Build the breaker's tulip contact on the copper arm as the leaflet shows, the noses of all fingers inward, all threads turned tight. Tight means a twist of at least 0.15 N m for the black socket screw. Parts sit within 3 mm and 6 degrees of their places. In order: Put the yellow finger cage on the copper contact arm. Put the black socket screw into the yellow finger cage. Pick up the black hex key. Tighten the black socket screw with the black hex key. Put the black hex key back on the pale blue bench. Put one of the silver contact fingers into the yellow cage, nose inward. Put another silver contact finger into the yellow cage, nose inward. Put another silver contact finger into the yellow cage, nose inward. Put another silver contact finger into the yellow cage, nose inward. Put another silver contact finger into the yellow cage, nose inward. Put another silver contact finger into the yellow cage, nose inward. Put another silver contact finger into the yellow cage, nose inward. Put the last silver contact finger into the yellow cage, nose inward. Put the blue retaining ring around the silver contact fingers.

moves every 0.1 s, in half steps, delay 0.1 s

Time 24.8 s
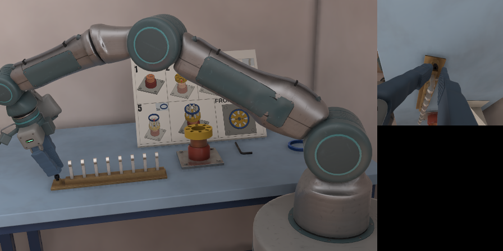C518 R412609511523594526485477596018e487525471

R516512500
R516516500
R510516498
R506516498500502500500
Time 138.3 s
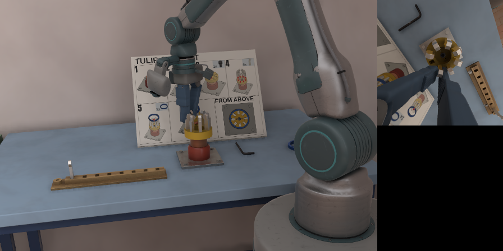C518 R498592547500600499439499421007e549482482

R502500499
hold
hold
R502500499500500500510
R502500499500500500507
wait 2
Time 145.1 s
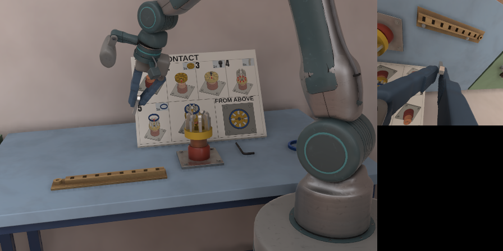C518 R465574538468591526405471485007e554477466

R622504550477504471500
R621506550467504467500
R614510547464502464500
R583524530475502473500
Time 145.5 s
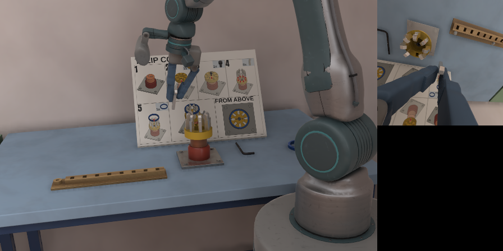C518 R491576549486598512401487491007e556478472

R547540514487502483500
R520550503494500492500
R506552500
R502538498
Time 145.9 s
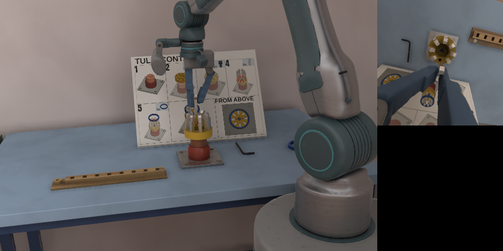C518 R503584554499600499400499492007e552481481

R502518498
R500504498500500500500
R502500498
hold
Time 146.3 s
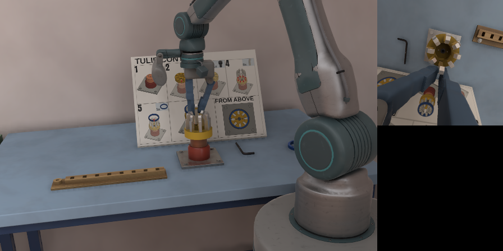C518 R503590554500600499400499492007e551482483

hold
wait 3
R502500498
R502502498498502500500
R502504498
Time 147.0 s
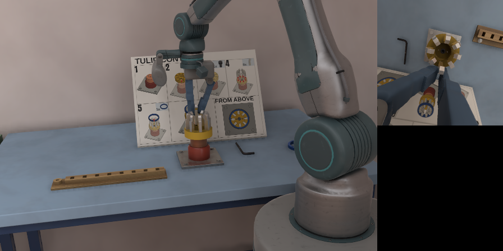C518 R503590554500600499400500492007e551482484

R502504500
R502508498
R502512498
R502512498
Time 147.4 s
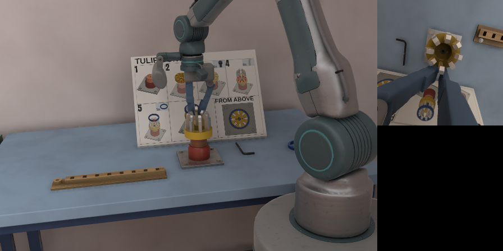C518 R503592554500600498400500493007e550483485

R502510498
R502506498
R502502498
hold
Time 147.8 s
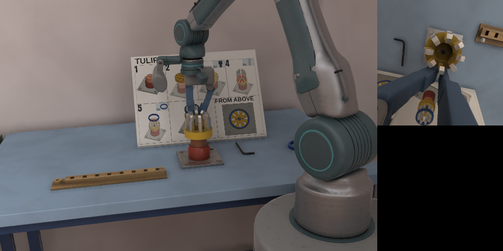C518 R503595554500600498400500493007e549483486

hold
R502500498500500500510
R502500498500500500507
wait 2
R502486500
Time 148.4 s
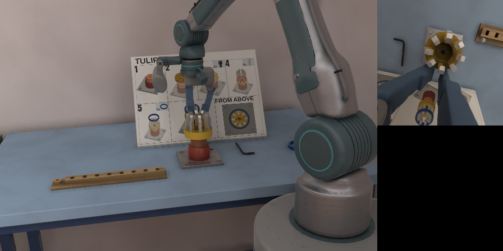C518 R503595554500600498400500493014e549483486

R500466502
R498442502
R500422500
R502432500
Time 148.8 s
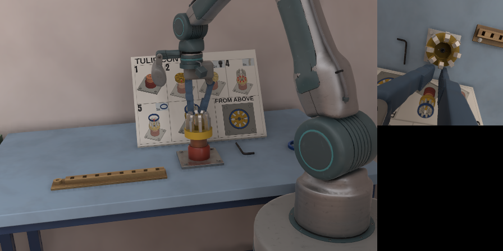C518 R503589554500600498400500493014e550482484

R502464500
hold
R502500498
hold
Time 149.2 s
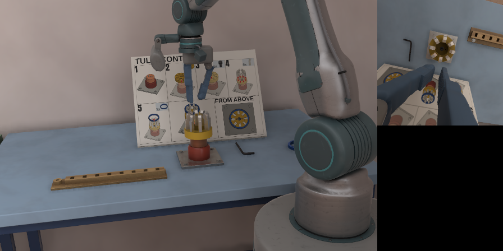C518 R503580555500600498400500493014e552481482

hold
R548494509521528511540
R595492522541558520540
R619486523545568529540
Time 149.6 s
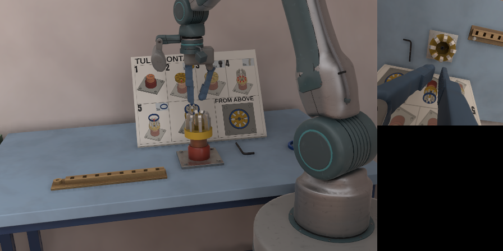C518 R509580556495600508400495507020e560477472

R614492525538570530540
R619502524528572526536
R625512522517574523500
R629520520506574521500
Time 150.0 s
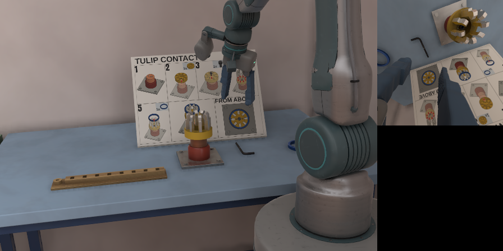C518 R531579561487593535416471546072e569475460

R630530520495574517500
R628540517487574516500
R626548516481572513500
R620552512475570511500
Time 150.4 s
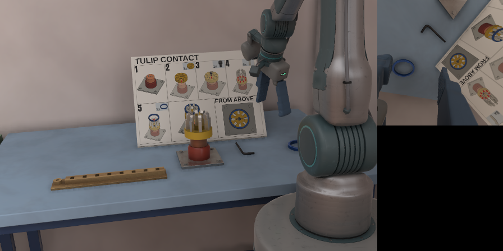C518 R558586565493592538457463582090e571475461

R612558510474566507500
R586562508478550504500
R556562503486534500500
R528562500494518498500
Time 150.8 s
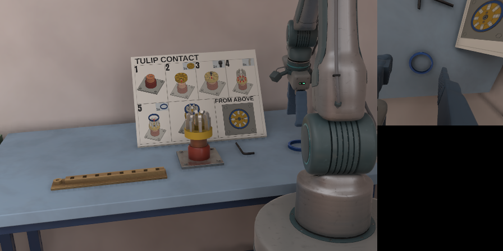C518 R581598568500598522501478598090e575478478

R510558497
R502536498
hold
hold
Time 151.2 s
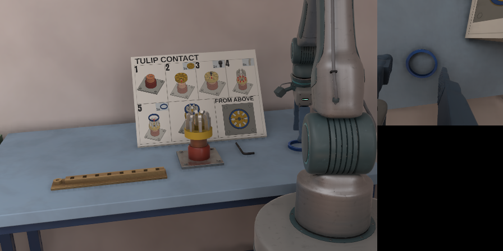C518 R585610568501598519509481598090e576481487

hold
hold
hold
R498498498
hold
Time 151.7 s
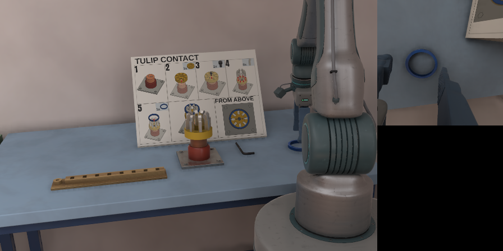C518 R585610568502598519509481598090e576481487

hold
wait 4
R502516500
R504530499
R502532500
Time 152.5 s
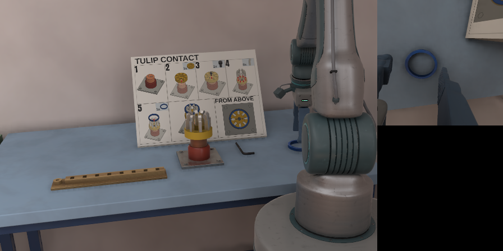C518 R585613568502598519509481598090e577482490

R500524498
R499516496
R499510494
hold
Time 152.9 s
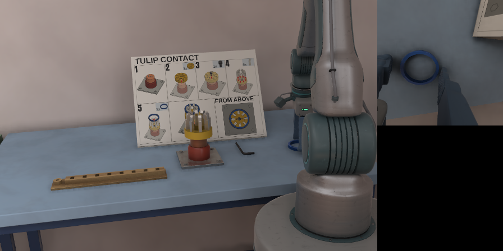C518 R585618568502598519509481598090e577483493

hold
hold
R500498498500500500460
R500498498500500500460
R500498498500500500460
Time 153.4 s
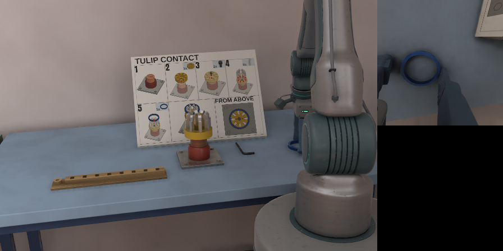C518 R585619568502598519509481598090e577484493

hold
R501498504502500500460
R500498500502500500490
R500498500502500500490
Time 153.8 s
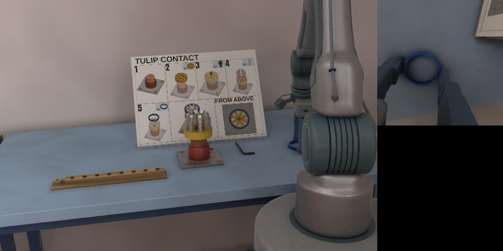C518 R585619568502598518509482598076e577484493

R500498498502500500490
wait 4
R500478498
R498456498
R498428498
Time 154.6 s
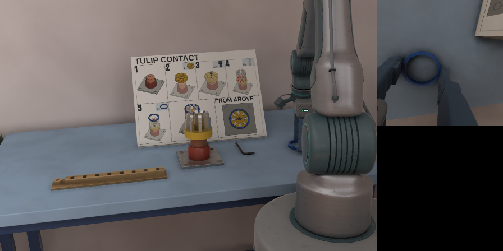C518 R585617568502598519509481598076e577483492

R500410500
R498404498
R494408499500498500500
R483416497502496502500
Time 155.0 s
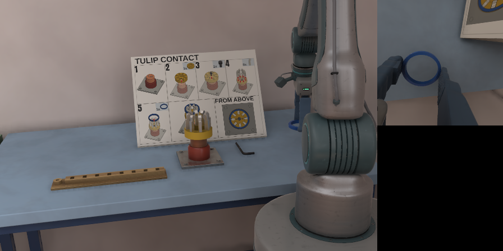C518 R585600568502598519509481598076e576479480

R469426495506494501500
R446440490508488501500
R425452486510482501500
R409466482514478500500
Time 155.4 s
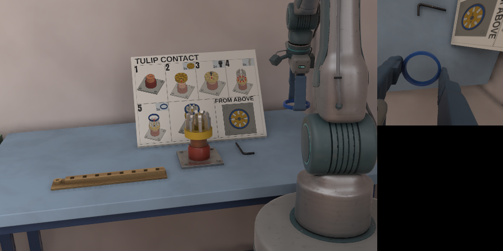C518 R578584567501597523504477597076e573476468

R400474480514476503500
R395480479510474504500
R394484479508474502500
R393486478504474502500
